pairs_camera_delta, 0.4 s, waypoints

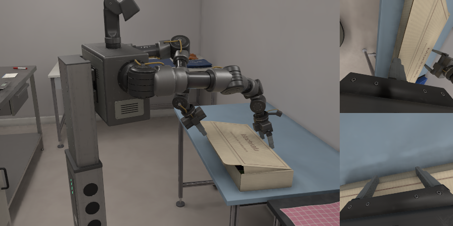R 474 139 1660, 30 88 37, 15 33 -93, 100. L 164 95 1636, 55 75 36, 82 -57 -7, 0. Base. Camera 776, -1 -94 -34

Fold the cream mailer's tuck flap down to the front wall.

R: position x=-3 y=+3 z=+2 rotation rx=-0.1 ry=-0.3 rz=+0.4 | L: position x=+4 y=+16 z=+7 rotation rx=-1.1 ry=-2.2 rz=+6.1 grip=+1 | base forward=+0 left=+0 turn_left=+0.0
